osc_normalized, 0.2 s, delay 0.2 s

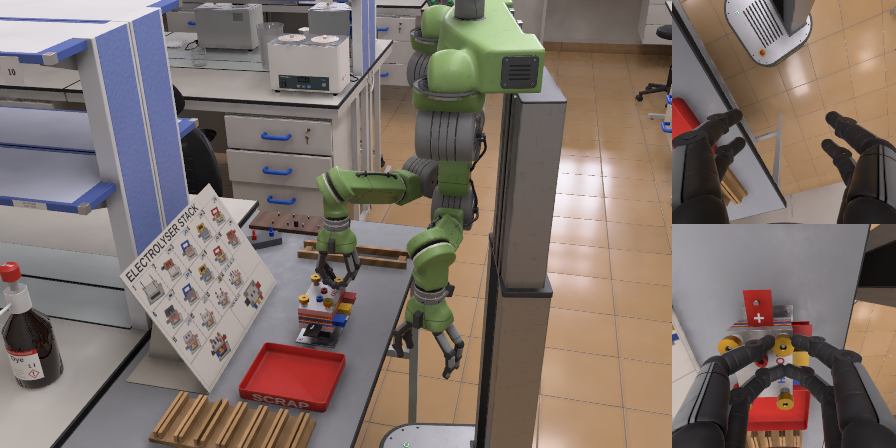R 320 49 119, 1 5 -100, -98 21 0, 16, tips 19 -16 145, 18 15 145, -18 6 142, -18 -4 142. L 113 347 131, 0 0 -100, -83 56 0, 93, tips 18 54 147, 18 -54 147, -18 -55 146, -18 55 147. Base. Camera 180 1517 1076, 8 -88 -48, -100 -7 -4

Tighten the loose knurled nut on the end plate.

[0.004, 0.018, 0.023, 0.028, -0.007, 0.012, 0.71, 0.000, -0.029, 0.010, 0.000, 0.041, 0.016, 0.000, 0.035, 0.013, 0.000, -0.033, 0.013, 0.000, 0.000, 0.000, 0.000, 0.000, 0.000, -0.47, 0.000, 0.000, 0.000, 0.000, 0.000, 0.000, 0.000, 0.000, 0.000, 0.000, 0.000, 0.000, 0.000, 0.000, 0.000]
